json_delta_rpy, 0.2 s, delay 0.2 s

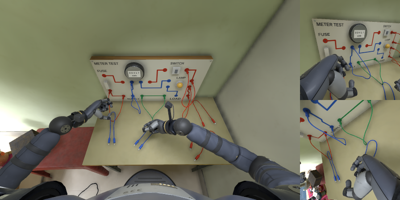R 377 39 136, -16 94 -31, 68 -13 -73, 17, tips 17 25 107, 17 69 108, 6 43 74, -10 40 66, -21 39 60. L 450 203 192, 19 -67 -72, -97 0 -26, 17, tips 17 -24 107, 17 -69 108, 6 -43 74, -10 -40 66, -21 -39 60. Base. Head 0 52. Camera 126 0 695, 62 0 -78, 0 -100 0

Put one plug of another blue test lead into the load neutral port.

{"right": {"position": {"x": -8.6, "y": 0.6, "z": -10.2}, "rotation": {"roll": -2.5, "pitch": -5.2, "yaw": 6.0}, "grip": 0.17}, "left": {"grip": 0.18}}
